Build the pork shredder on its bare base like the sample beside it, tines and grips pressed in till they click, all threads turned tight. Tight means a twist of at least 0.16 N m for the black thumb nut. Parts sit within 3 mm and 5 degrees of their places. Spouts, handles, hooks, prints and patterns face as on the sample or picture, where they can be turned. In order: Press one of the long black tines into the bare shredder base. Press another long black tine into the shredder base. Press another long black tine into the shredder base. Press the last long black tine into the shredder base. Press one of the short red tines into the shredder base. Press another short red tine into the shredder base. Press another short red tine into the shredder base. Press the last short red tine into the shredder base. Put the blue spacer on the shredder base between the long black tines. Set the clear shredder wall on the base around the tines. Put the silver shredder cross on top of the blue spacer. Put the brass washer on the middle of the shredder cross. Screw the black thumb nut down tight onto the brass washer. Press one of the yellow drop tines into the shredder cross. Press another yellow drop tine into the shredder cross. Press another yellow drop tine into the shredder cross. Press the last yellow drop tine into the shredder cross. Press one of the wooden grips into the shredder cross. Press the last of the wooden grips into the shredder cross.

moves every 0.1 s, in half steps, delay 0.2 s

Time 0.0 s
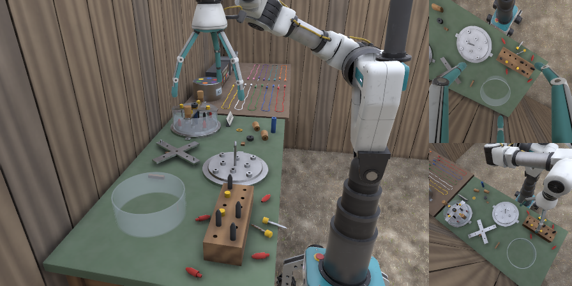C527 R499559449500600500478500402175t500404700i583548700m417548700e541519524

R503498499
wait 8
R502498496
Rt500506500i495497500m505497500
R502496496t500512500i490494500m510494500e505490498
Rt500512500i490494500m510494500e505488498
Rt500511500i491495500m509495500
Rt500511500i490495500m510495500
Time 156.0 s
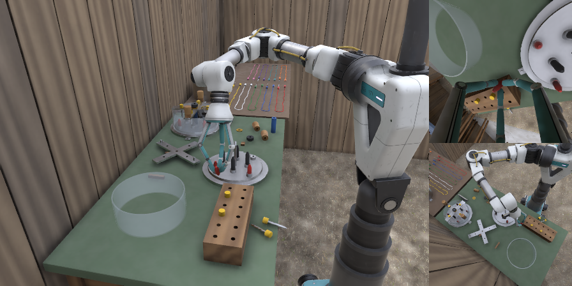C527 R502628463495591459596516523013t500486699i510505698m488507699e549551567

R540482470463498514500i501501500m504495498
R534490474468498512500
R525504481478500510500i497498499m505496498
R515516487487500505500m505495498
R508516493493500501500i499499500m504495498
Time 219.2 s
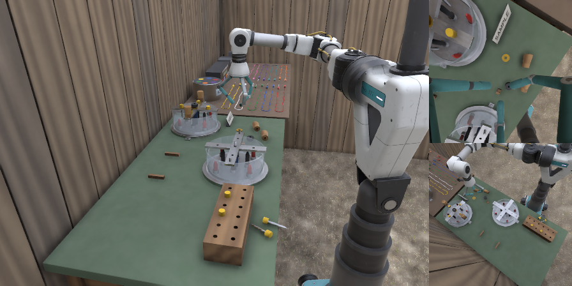C527 R526621577501600499596499473042t500473668i524514667m476514668e614560586

R509530542501488503500
R508538535501490503500
R507544528502490501500
R504550520e502510501
R501552512500496500500e500508500
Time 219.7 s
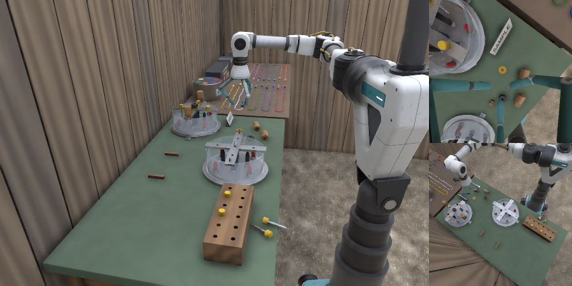C527 R527627588500600499598500483042t500473668i524514667m476514668e617560586

R502552505
R502550501
R501546498
R502540496
R504532497
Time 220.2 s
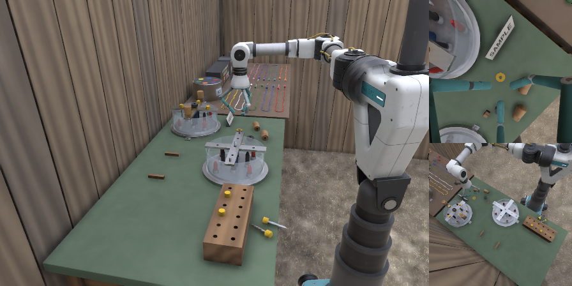C527 R528639591501600499599499486042t500473668i524514667m476514668e617560586

R504526497
R503518499
R501510498
R501504498
hold
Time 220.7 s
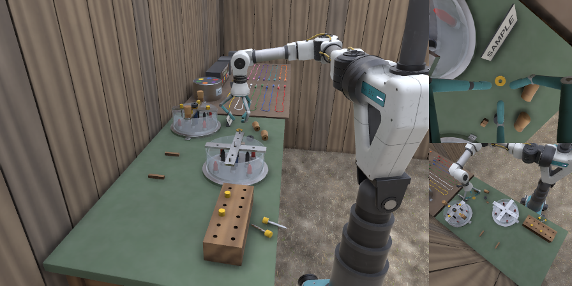C527 R528647591500600499599499486042t500473668i524514667m476514668e616560586

hold
hold
R502508496
R502520496
R501536498
R503542499
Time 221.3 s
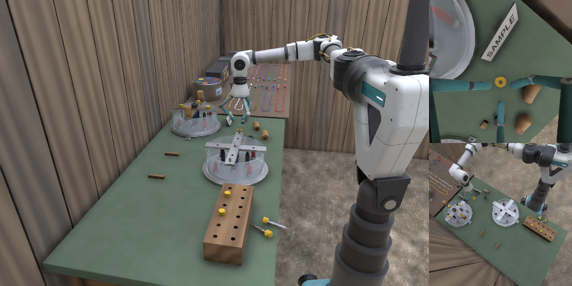C527 R528648591500600500599500486042t500473668i524514667m476514668e616560586

R503540499
R504532497
R502524496
R501518498
R501510498
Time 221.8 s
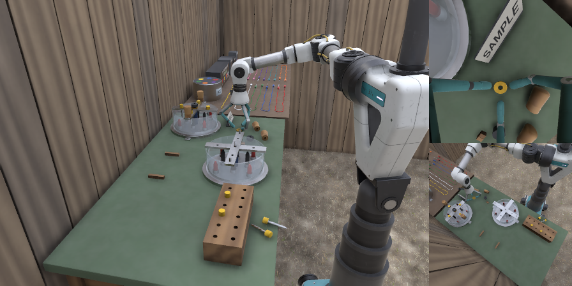C527 R528657591500600499599499486042t500473668i524514667m476514668e614561586

hold
hold
hold
Rt500499500
R504500497
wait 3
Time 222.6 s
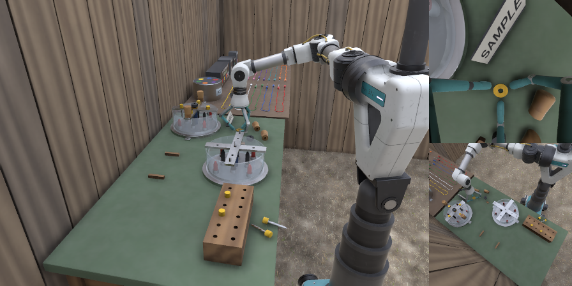C527 R528660591500600500599500486042t500473667i524514667m476514668e613561586

R501500498
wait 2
R502500496502498501500t500505501i495497500m505497500
R502502496t500510501i491495500m509495500
Rt500504499i495497498m505497498
Rt500508496i490494495m510494495
Rt500512494i486492493m514492493
Rt500510496i489494495m511494495
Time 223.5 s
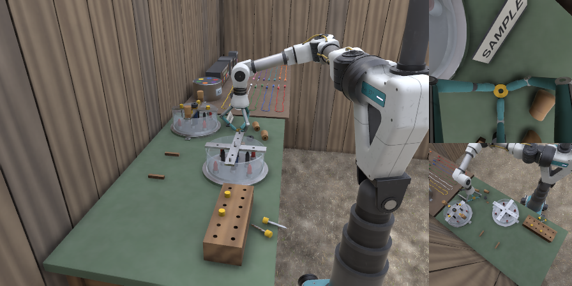C527 R527660591499600500599501487026t500480667i517510667m483510667e614561586

Rm511494495
R503498499i488494494m512493494
R503490499t500509496
R503480499
R501466498
R502454496
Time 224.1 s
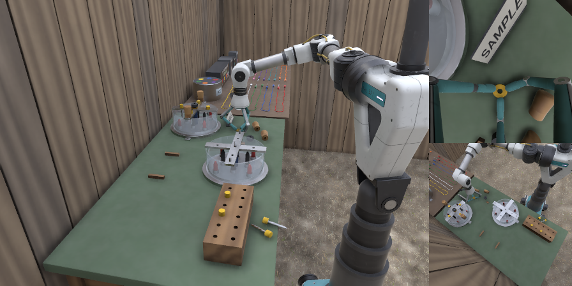C527 R528660591500600500599500487022t500483665i516508666m484509666e614560586

R502430496
R502410492
R498400475
R497406450
R492428417
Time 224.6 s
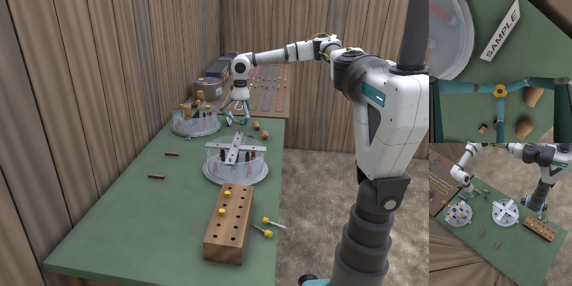C527 R528649591499600500599501487022t500483665i516509666m484509666e616560586

R491448392e481504502
R488462378e468508503
R488468373e457510502
R489470371
R488470369
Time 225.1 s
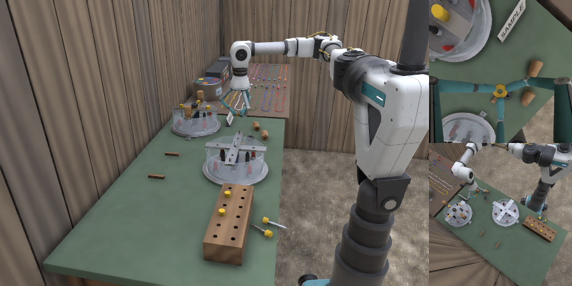C527 R525633571499600501599501487022t500483665i516509666m484509666e612560586

R488470369
R488472369
R489472371
R489472371
R487470371500500500500
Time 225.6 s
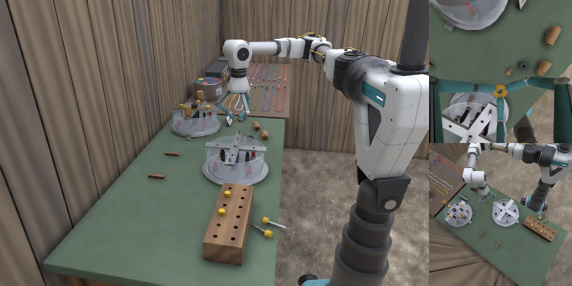C527 R522628546499600501599501487022t500483665i516509666m484509666e601560586

R489470371
R488472373e394494471
R491480381
R493500402
R494522427
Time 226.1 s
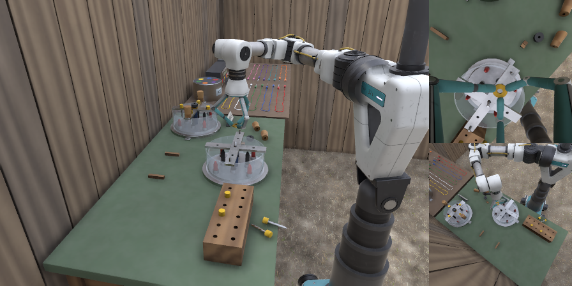C527 R519622518500600501599501487022t500483665i516509666m484509666e578560582

R498538457
R501538478
R503526493
hold
R503502499
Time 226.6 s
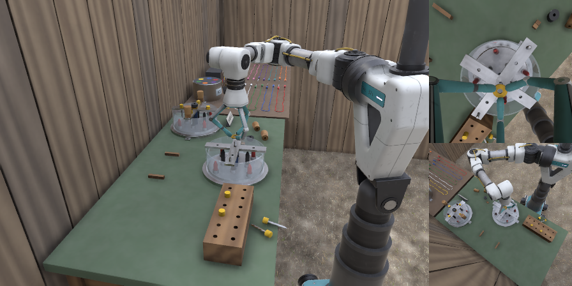C527 R517627503500600501599500487022t500483665i516509666m484509666e564561577

hold
hold
R501500498
R502504501499500502500
R504508502
R504510502
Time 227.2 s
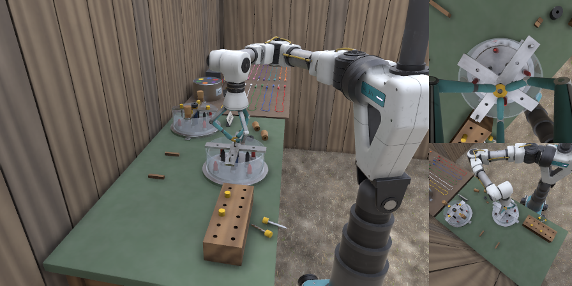C527 R517628503500600501599500487022t500483665i516509666m484509666e564562577

R503510499499500502500
R502510496
R502510496
R504510497
R502512496
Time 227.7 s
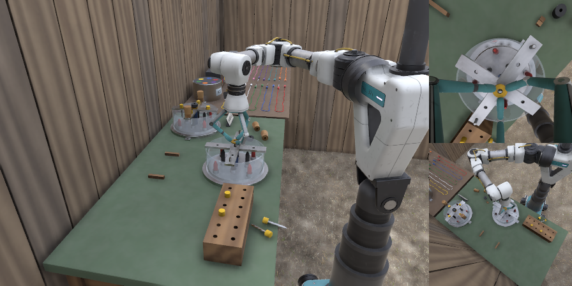C527 R517631503498600500599501487022t500483665i516509666m484509666e566563578

R501512498
R501510498
R503510499
R504508497
R503498499
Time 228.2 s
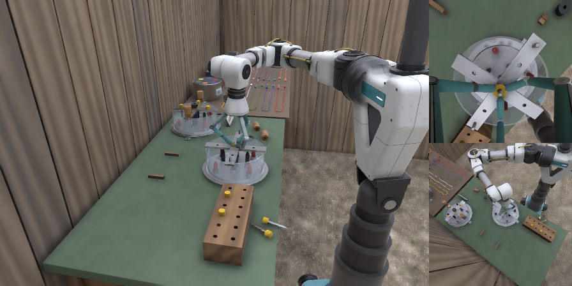C527 R517634503499600500599501487022t500483665i516509666m484509666e566563578

hold
hold
hold
hold
hold
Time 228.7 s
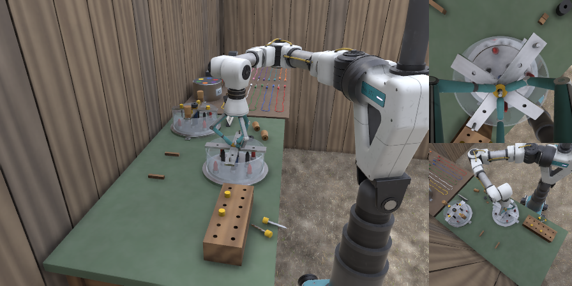C527 R517634503499600500599501487022t500483665i516508666m484509666e566563578

R504498497
hold
R504496495498500499500
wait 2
R502500496
R501504498
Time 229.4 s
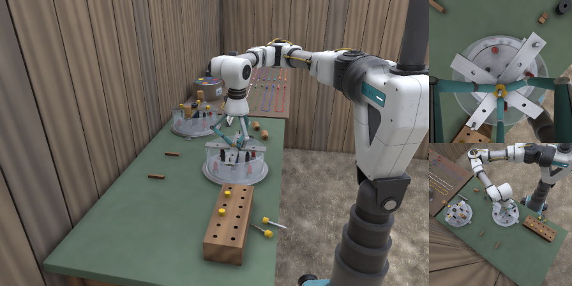C527 R518634503499600499599501487022t500483665i516508666m484509666e566563578

R501506498
R503504499
hold
hold
hold
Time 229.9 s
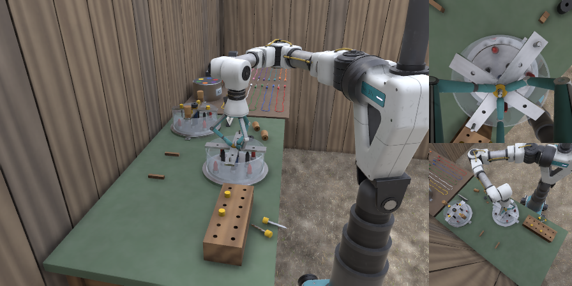C527 R518635503499600499599501487022t500483665i516508666m484509666e566564578

R502498496t500509495i489494495m512494494
Rt500504498i494497498m506497497
R502498496502502501500t500499500i499500500m500499500
Ri501500500m499500500
Rt500498500i502501500m498501500
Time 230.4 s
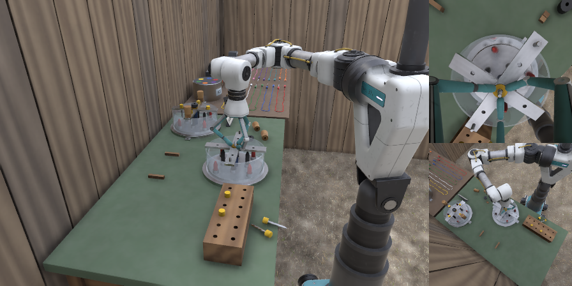C527 R518635503499600499599501486023t500483665i516508666m484509666e566564578

Rt500497500i503502500m497502500
Rt500496500i503502500m497502500
Rt500493501i505504500m494504500
Rt500494502i505503501m495503501
hold
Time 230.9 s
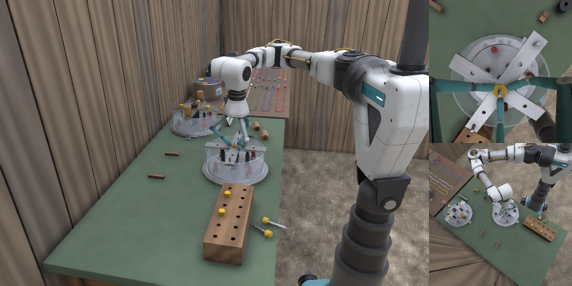C527 R518635503499600500599501486033t500477665i520511666m480511666e566564578

R503494499t500497501i503502501m498501501
R503482499t500497501
R505466504501498498500
R509458519501494498500
R516458543500488500500
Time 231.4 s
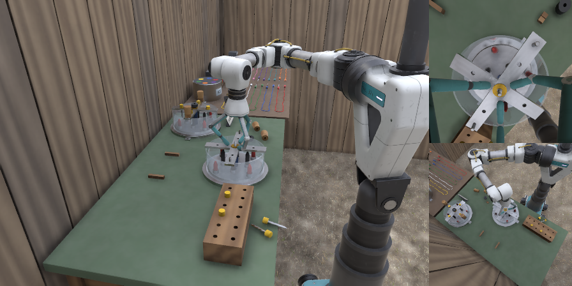C527 R518633503499600500599501486044t500472667i524514667m476514667e566564578

R526472572500482500500
R534486597500476500500
R538498613501472498500
R539500620501470498500
R541500621502470501500
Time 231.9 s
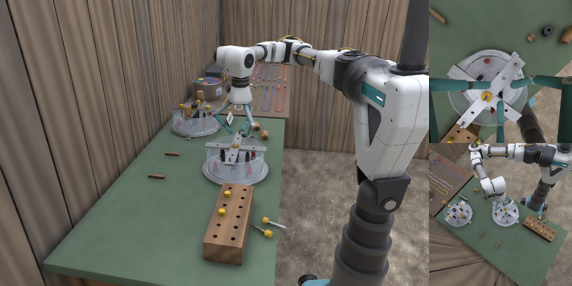C527 R522628517499600500600501498044t500471667i525514667m476514667e578561582

R541500621502468501500
R543502621502468501500
R539504620501470498500e608496500
R539514615501472498500
R535530605503474499500
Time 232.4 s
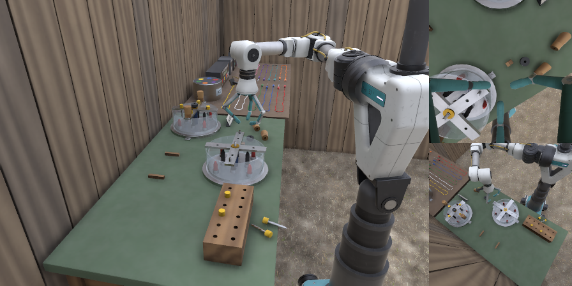C527 R531628544499600500598501521044t500471667i525514667m476514667e607559587

R529554580502478501500
R519570553502484501500
R512566527
R506552511
R502528501
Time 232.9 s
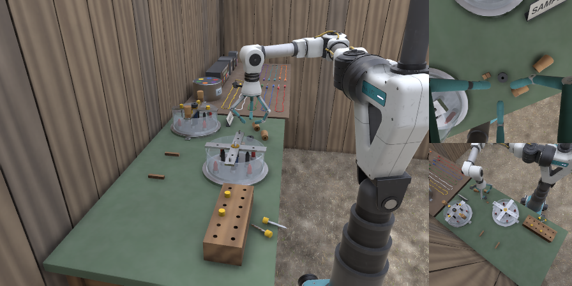C527 R537640563500600500593500538044t500471667i525514667m476514667e623558585

R501512498
hold
hold
hold
R502510496
R501524498
